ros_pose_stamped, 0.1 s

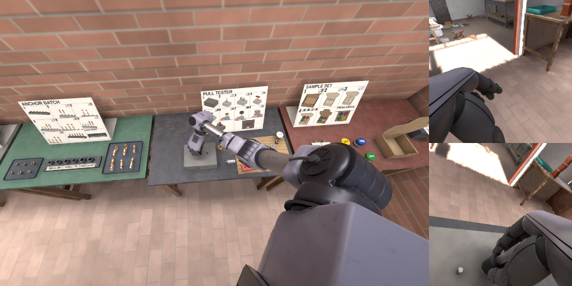R 463 -330 897, 0 0 -100, -1 100 0, 17, tips 15 31 124, 22 64 126, 5 62 125, -12 57 122, -30 58 110. L 231 326 980, 50 12 -86, 35 -93 7, 96, tips 15 12 123, 26 -105 124, 5 -106 125, -16 -106 122, -40 -102 103. Base. Head -59 63. Camera 192 -54 1748, 23 -39 -89, -86 -51 0
right_pose: {position: {x: 0.4631, y: -0.3304, z: 0.8967}, orientation: {x: 0.003, y: -1.000, z: 0.002, w: 0.001}}
right_gripper: {position: 0.0172}
right_thumb: {thumb_x: 0.0152, thumb_y: 0.0308, thumb_z: 0.1237}
right_index: {index_x: 0.0220, index_y: 0.0644, index_z: 0.1257}
right_middle: {middle_x: 0.0050, middle_y: 0.0615, middle_z: 0.1250}
right_ring: {ring_x: -0.0117, ring_y: 0.0572, ring_z: 0.1218}
right_little: {little_x: -0.0303, little_y: 0.0576, little_z: 0.1095}
left_pose: {position: {x: 0.2309, y: 0.3264, z: 0.9803}, orientation: {x: -0.947, y: -0.180, z: -0.267, w: 0.012}}
left_gripper: {position: 0.0960}
left_thumb: {thumb_x: 0.0150, thumb_y: 0.0120, thumb_z: 0.1231}
left_index: {index_x: 0.0259, index_y: -0.1054, index_z: 0.1244}
left_middle: {middle_x: 0.0050, middle_y: -0.1062, middle_z: 0.1253}
left_ring: {ring_x: -0.0161, ring_y: -0.1064, ring_z: 0.1217}
left_little: {little_x: -0.0397, little_y: -0.1020, little_z: 0.1032}
base: {forward: 0.0000, left: 0.0000, turn_left: 0.000}
head: {pan: -1.032, tilt: 1.102}

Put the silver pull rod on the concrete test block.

right_pose: {position: {x: 0.4631, y: -0.3304, z: 0.8957}, orientation: {x: -0.127, y: -0.992, z: 0.002, w: 0.001}}
right_gripper: {position: 0.0027}
right_thumb: {thumb_x: 0.0188, thumb_y: 0.0569, thumb_z: 0.1136}
right_index: {index_x: 0.0200, index_y: 0.0455, index_z: 0.1188}
right_middle: {middle_x: 0.0050, middle_y: 0.0548, middle_z: 0.1222}
right_ring: {ring_x: -0.0122, ring_y: 0.0579, ring_z: 0.1218}
right_little: {little_x: -0.0307, little_y: 0.0583, little_z: 0.1095}
left_pose: {position: {x: 0.2312, y: 0.3266, z: 0.9807}, orientation: {x: -0.947, y: -0.180, z: -0.268, w: 0.013}}
base: {forward: -0.0001, left: 0.0000, turn_left: 0.000}
head: {pan: -1.030, tilt: 1.102}
